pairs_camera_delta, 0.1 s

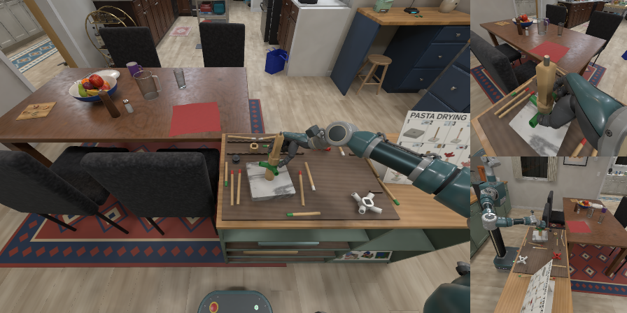R 146 1 647, -49 70 51, -40 -70 58, 38, tips 16 11 125, 14 82 125, 7 44 69, -10 41 61, -22 40 55. Base. Head 0 50. Camera 669, 0 -64 -77

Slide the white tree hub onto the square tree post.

position x=+0 y=+0 z=+0 grip=-1 thumb thumb_x=-1 thumb_y=+1 thumb_z=+0 index index_x=+0 index_y=+1 index_z=+0 middle middle_x=+0 middle_y=+0 middle_z=+5 ring ring_x=+0 ring_y=-2 ring_z=+3 little little_x=+1 little_y=+0 little_z=+3 | base forward=+0 left=+0 turn_left=+0.0 | head pan=-0.2 tilt=+0.0
